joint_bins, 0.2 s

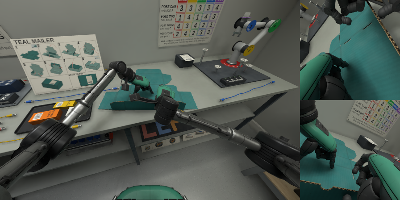R joints 55 32 -65 125 -3 -95 86, 512 -40 61, 42 11 -90, 88 -28 38, 30, tips 15 16 107, 16 78 108, 6 44 74, -10 40 66, -22 39 60. L joints 60 19 -39 78 62 -76 -45, 606 40 13, 16 3 -99, -24 97 -1, 71, tips 15 12 123, 16 -105 124, 6 -44 74, -10 -40 66, -21 -39 60. Torso joints 205. Base. Head 0 36. Camera 159 0 414, 70 0 -71, 0 -100 0

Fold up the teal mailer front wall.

130 140 142 151 158 110 118 81 127 128 129 128 128 128 128 128 128 128 128 128 128 128 128 128 128 128 128 128 128 128 150 129 129 128 128 128 128 128 128 128 128 128 128 128 128 128 128 128 128 128 128 128
